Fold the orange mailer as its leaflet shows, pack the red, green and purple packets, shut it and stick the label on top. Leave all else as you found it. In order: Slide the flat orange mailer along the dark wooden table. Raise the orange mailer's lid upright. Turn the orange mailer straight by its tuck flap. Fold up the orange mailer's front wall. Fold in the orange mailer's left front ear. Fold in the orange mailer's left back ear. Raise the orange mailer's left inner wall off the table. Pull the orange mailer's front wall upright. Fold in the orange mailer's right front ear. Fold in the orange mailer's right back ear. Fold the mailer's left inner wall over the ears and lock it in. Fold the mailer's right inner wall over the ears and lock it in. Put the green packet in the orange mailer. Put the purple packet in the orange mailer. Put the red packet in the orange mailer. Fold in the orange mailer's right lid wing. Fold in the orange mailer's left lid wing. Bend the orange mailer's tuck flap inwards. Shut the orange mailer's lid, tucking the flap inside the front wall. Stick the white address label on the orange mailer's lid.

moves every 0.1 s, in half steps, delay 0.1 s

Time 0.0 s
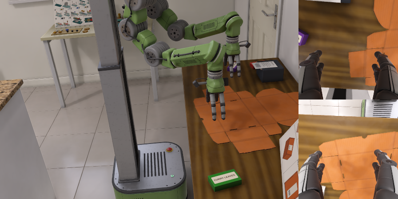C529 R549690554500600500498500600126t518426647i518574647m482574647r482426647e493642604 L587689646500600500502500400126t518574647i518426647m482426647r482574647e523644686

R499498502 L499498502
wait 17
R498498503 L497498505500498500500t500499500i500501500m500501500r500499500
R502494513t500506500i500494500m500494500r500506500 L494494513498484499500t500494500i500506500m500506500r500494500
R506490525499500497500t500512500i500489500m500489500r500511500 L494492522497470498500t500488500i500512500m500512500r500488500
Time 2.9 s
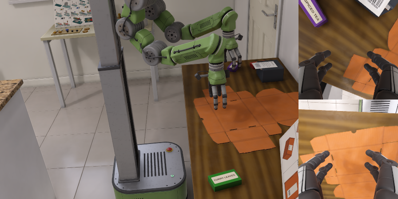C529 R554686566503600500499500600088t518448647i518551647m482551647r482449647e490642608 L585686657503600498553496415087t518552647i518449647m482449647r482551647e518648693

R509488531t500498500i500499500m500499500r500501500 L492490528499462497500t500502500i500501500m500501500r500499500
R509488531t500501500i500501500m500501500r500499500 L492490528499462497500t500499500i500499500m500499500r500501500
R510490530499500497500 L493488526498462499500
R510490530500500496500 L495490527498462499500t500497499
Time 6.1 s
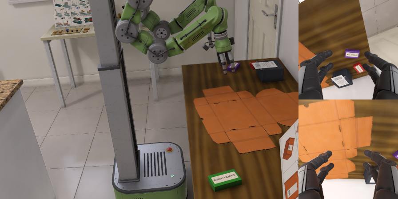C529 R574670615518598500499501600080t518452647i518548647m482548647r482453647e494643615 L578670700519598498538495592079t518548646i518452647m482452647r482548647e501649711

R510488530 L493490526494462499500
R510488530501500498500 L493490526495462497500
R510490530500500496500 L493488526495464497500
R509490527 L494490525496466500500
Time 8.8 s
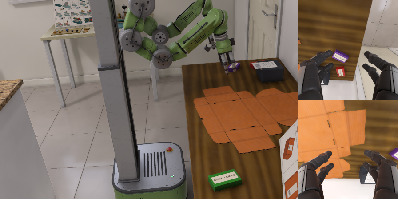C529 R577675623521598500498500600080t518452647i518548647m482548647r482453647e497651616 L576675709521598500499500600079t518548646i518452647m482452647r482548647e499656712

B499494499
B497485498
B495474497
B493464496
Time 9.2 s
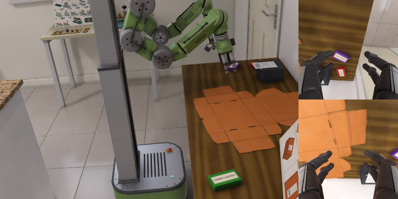C529 R577675621521598500499501600080t518452647i518548647m482548647r482453647e496651611 L576676706520598499499501600079t518548646i518452647m482452647r482548647e498656707

B492455494
B490447493
B489441492
B489437492
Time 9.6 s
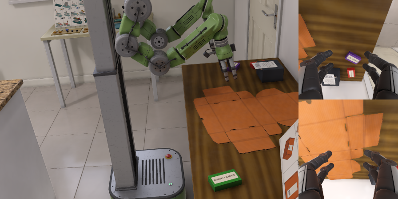C529 R573675602521598500500500600080t518452647i518548647m482548647r482453647e493651596 L573675687520598500501500600079t518548646i518452647m482452647r482548647e496656692

B488435492
B488434492
B488435492
B489437492
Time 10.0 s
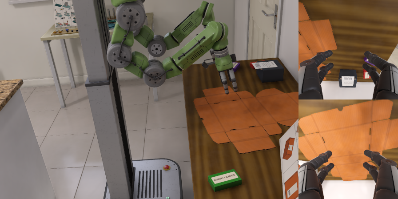C529 R567675569521598499503500600080t518452647i518548647m482548647r482453647e485651562 L569675654520598499503500600079t518548646i518452647m482452647r482548647e491656657

B489442493
B490448493
B492456494
B494465495
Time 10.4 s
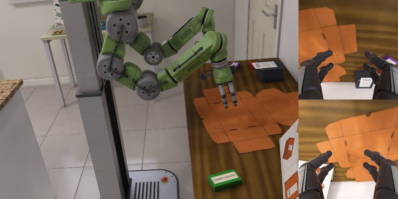C529 R560676542521598499505500600080t518452647i518548647m482548647r482453647e479651539 L564675627520598499505500600079t518548646i518452647m482452647r482548647e487656635

B496475497
B497485498
hold
hold
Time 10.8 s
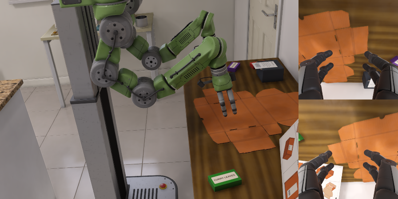C529 R558676532521598499506500600080t518452647i518548647m482548647r482453647e477651532 L563675617520598499506500600079t518548646i518452647m482452647r482548647e486656627

hold
hold
hold
hold
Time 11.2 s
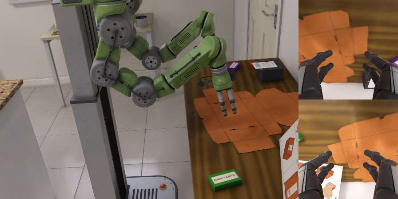C529 R558675534521598499506500600080t518452647i518548647m482548647r482453647e477651532 L563676619520598498506500600079t518548646i518452647m482452647r482548647e486656627

R541502509501498498500 L524508503498498499500
R584506523502496497500 L551520512496496500500e538502502
R609510532503494495500e558498505 L567528520496494500500e547498503
R611514533503494495500e537488504 L568530518496494500500e545498504
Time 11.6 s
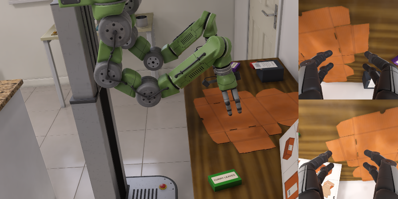C529 R566676535522598500504499600080t518452647i518548647m482548647r482453647e485651532 L567677619521598498505501600079t518548646i518452647m482452647r482548647e490656627

R608516531503494495500 L564528518494494499500
R606514530504492493500 L559528515494492499500
R604518529505492491500 L556532516494492499500
R603526528504492490500 L557536514494492499500
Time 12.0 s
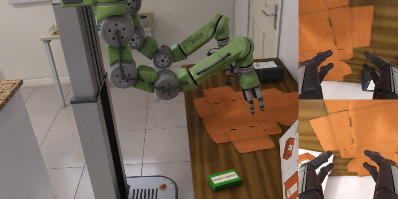C529 R591680542525597503498497600080t518452647i518548647m482548647r482452647e505645535 L583684623520598495499506600079t518548646i518452647m482452647r482548647e502656629

R598532527504492490500 L553540513492492498500
R594536527505492489500 L547542512492492498500
R581538521506490490500 L533544511492492498500
R567542517506490490500e546492502 L520544505495492497500e507500504
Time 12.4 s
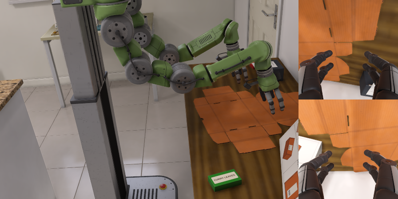C529 R612688548529595507493495600080t518452647i518548647m482548647r482452647e518640536 L594693625521597491494511599079t518548646i518452647m482452647r482548647e507656631

R547544512505490489500 L509548501497494498500
R531546507505492489500 L504548500
R518554502 L502544501
R509562501502498497500 L499538502
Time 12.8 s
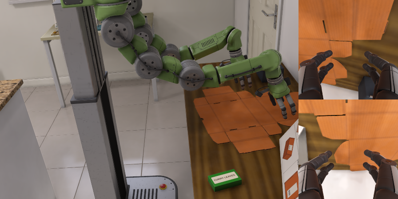C529 R621697551534593512486492599080t518452647i518548647m482548647r482452647e523640536 L597703626522597489491513599079t518548646i518452647m482452647r482548647e507657631

R503558499 L498530499
R501546498 L498522499
R498530499 L497516498
R498520499 L496516500
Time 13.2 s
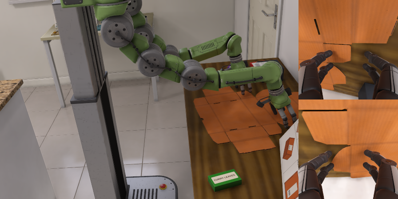C529 R623708551534593513485492599080t518452647i518548647m482548647r482452647e524639536 L597708626522597490491513599079t519548646i518452647m482452647r482548647e506657631

R496518500 Lt500501501
hold
hold
R486508508t501499500 L489508498
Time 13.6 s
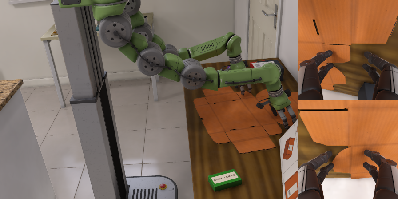C529 R622708550535593512485493599079t518453646i518548647m482548647r482452647e525639537 L597708626522597491491512599078t518547646i518452647m482452647r482548647e507657631

R474502512 L479502496
R455500508504506500500 L467500496496504500500t501502501
R438500497504510500500 L456500494496508500500t501502501
R421502487502512501500 L446500493497512501500
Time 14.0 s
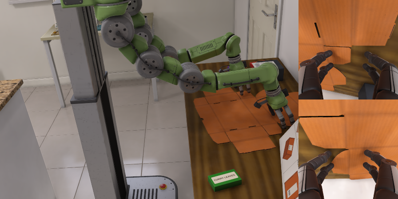C529 R618708552535593511488493599081t518451646i518548647m482548647r482452647e516647537 L593708626522597490493512599080t518548647i518452647m482452647r482548647e502660631

R413502482502512501500e424556491 L439502489497514501500
R411502481502512501500e419554490 L439502489498514499500t501500500
R414502480502512501500 L441502490497514501500
R423502484502512501500 L449502492499512502500
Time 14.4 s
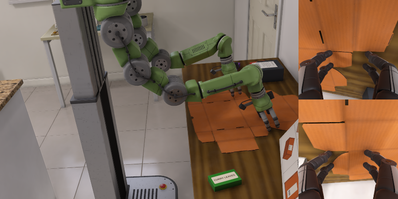C529 R601708548536593509495492600080t519452646i518548647m482548647r482452647e499657535 L582708624522597487502513599081t519549647i518452647m482452647r482548647e492663630

R432504489502512501500 L456502494499510502500
R445504494 L466502498
R456504499501504503500 L471502501t500499500
R474504500
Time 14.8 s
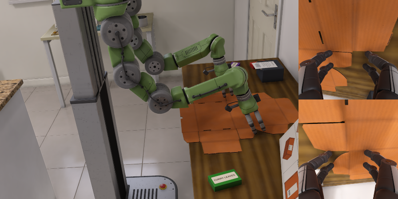C529 R589708546537593507502492600080t518452646i518548647m482548647r482452647e489661534 L574708623520597486508513599080t519549647i518452647m482452647r482548647e486664630

R487504502 Lt500499500
Rt501500501 Lt500500499
hold
R497498501 L498498499t500498500i500502500m500502500r500498500
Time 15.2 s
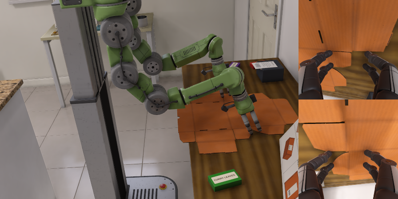C529 R587708546536593506502492600080t519452647i518548647m482548647r482452647e488661534 L573708623520597486508513599080t519548647i518452647m482452647r482548647e486664630

R500478500 L501474498500502500500t500492495i500508495m500508495r500492495
R498456499 L505450499500506500500t500488490i500511490m500511490r500489490
R483446497498502499500t499500500 L515436498503516502500t500489488i500512486m500512486r500488486
R455458493 L522438495507526507500t500495494i500504493m500504493r500496493
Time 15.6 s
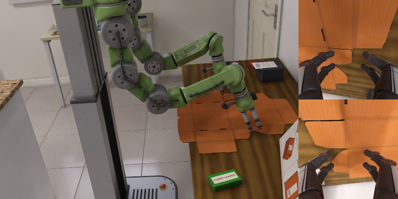C529 R587702546536593507502492600080t519452647i518548647m482548647r482452647e488661534 L574702623519597486511513599060t519538639i518462640m482462640r482538640e489662630

R424468494496502502500 L529438492510532506500t500499497i500503493m500503493r500496493
R403474490496502502500 L532442489510534506500i500502496m500502496
R390478489495502501500 L533446488510532506500
R382482489 L533452488510528506500t500498498
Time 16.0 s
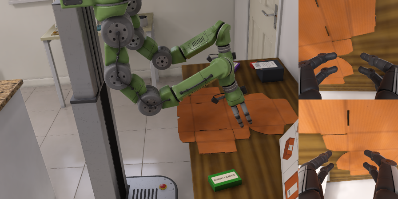C529 R571696544536593503504495600080t518452647i518548647m482548647r482452647e473663533 L580690621512599489532507594051t519535635i518468631m482468631r482532631e502654629

R381486491496500502500 L533458488510528506500t500496498i500502499m500502499r500498499
R383488492495500504500 L536460487509528505500t500495500i500507498m500507498r500493498
R385492493495502504500 L539464486509528505500t500499498i500499500m500499500r500501500
R384498497495502501500 L542470486510528506500i500498501m500498501
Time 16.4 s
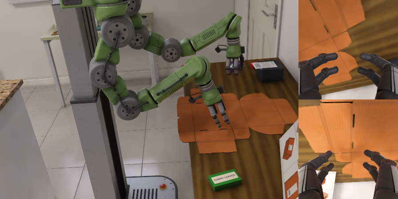C529 R548693542535594500504498600080t518452647i518548647m482548647r482452647e452662530 L588681619506600494550503586044t519531633i518471630m482472630r482528630e513645627

R384510509493502496500 L539476486510530506500r500504501
R386520522491504492500 L534482486509530505500t500500499
R392530535491504488500 L532490487505530503500
R402536541491504488500 L530496486501530503500
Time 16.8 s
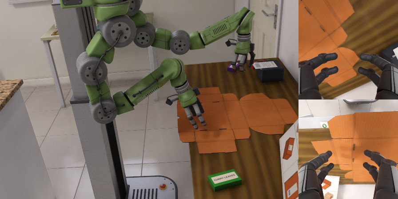C529 R525695545539592494507503600080t518452647i518548647m482548647r482452647e431658515 L596677616500600500567501574048t519532631i518468631m482468631r482532631e523636624

R431536535493502489500 L533500485498532503500
R462532524495502490500 L535500484497536505500
R484540511 L537502482497538505500
R491544506 L535502484495536504500
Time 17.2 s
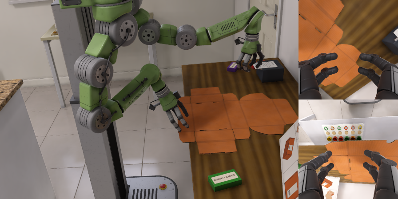C529 R513702551547588489509508599080t518452647i518548647m482548647r482452647e434655499 L603677613495600499583504556048t519532631i518468631m482468631r482532631e532629622

R493538503 L534504483495536504500
R493526503 L534506483495536504500
R496522500t500500499 L533510480497536505500
R497520498 L530512481498534503500
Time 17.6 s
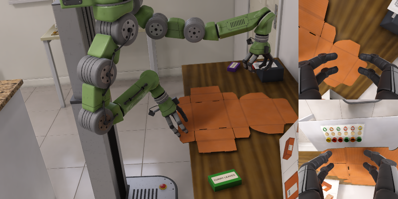C529 R512709551547588489509507599079t518452647i518547647m482548647r482452647e434656498 L610679609491600498594510532048t519532631i518468631m482468631r482532631e541619620

R497514498i500502500 L520506486497522501500
hold
hold
R497502501
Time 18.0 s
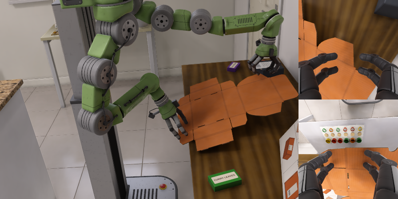C529 R512711551546588490509507599081t518452646i518548646m482548647r482452647e434656498 L614680607489599498597512519048t519532631i518468631m482468631r482532631e544615619

hold
hold
hold
L498500503
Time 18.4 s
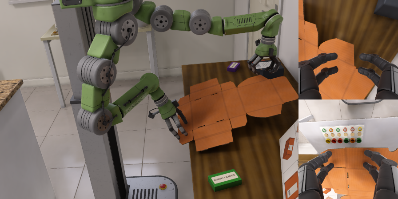C529 R512711551546588490509507599080t518452646i518548646m482548647r482452647e434656498 L614680607489599498597511520048t519532631i518468631m482468631r482532631e544615619

Ri500501501
hold
hold
hold
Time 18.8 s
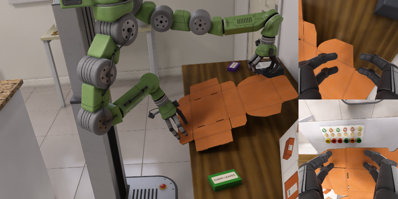C529 R512711551546588490509507599080t518452646i518548647m482548647r482452647e434656498 L614680607489599498597511520048t519532631i518468631m482468631r482532631e544615619

L490522501
L483546501501502503500
L477552503500502504500
L477534503499500506500
